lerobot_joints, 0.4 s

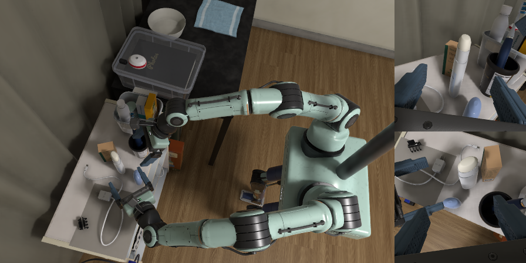R joints -44 61 -40 55 27 43 157, 597 111 191, 46 29 -84, 53 -85 0, 94. L joints 16 53 -6 72 90 55 44, 627 202 123, 69 -68 -23, -70 -71 0, 94. Torso joints 325. Camera 405 433 1068, 3 -45 -89, -97 -22 8
{"right_j1.pos": -43.8, "right_j2.pos": 60.7, "right_j3.pos": -39.9, "right_j4.pos": 54.7, "right_j5.pos": 27.0, "right_j6.pos": 42.9, "right_j7.pos": 156.7, "right_grip.pos": 100, "left_j1.pos": 16.4, "left_j2.pos": 52.6, "left_j3.pos": -5.6, "left_j4.pos": 72.1, "left_j5.pos": 89.8, "left_j6.pos": 54.9, "left_j7.pos": 43.7, "left_grip.pos": 100, "t1.pos": 324.9}

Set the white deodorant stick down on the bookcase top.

{"right_j1.pos": -43.8, "right_j2.pos": 60.7, "right_j3.pos": -39.9, "right_j4.pos": 54.6, "right_j5.pos": 26.9, "right_j6.pos": 43.0, "right_j7.pos": 156.8, "right_grip.pos": 100, "left_j1.pos": 15.4, "left_j2.pos": 52.4, "left_j3.pos": -7.4, "left_j4.pos": 72.2, "left_j5.pos": 90.6, "left_j6.pos": 55.8, "left_j7.pos": 44.0, "left_grip.pos": 100, "t1.pos": 324.6}
